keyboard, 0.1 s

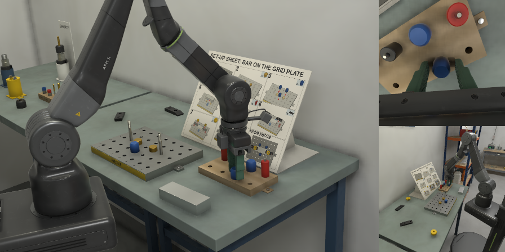R 82 647 1281, 0 100 0, 29 0 -96, 43. Camera 1547, -3 37 93, 100 7 0

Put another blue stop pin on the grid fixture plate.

> x40
